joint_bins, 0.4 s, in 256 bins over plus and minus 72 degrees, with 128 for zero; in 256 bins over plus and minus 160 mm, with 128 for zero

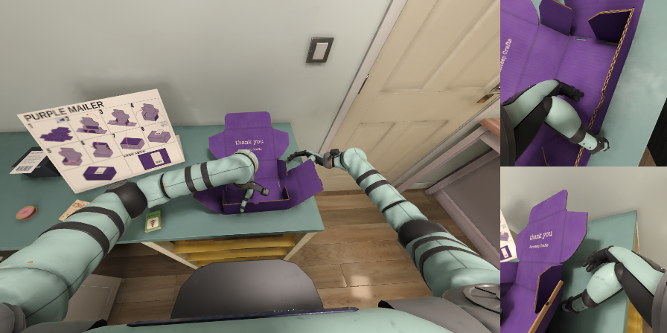R joints 28 40 -21 70 124 -65 26, 519 -208 49, -23 89 -40, 97 16 -21, 65, tips 13 0 105, 18 78 105, 3 78 105. L joints 56 21 -63 100 88 -115 95, 361 -6 39, -45 20 -87, -81 33 49, 81, tips 13 6 103, 18 -88 105, 3 -89 105. Torso joints 309. Base. Head -3 49. Camera 100 -5 581, 61 -3 -79, -5 -100 0

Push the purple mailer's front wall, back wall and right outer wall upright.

142 120 120 110 139 109 134 208 128 128 128 128 128 128 128 128 128 128 128 128 128 128 128 128 255 128 128 128 128 128 128 128 127 127 128 128 128 128 128 128
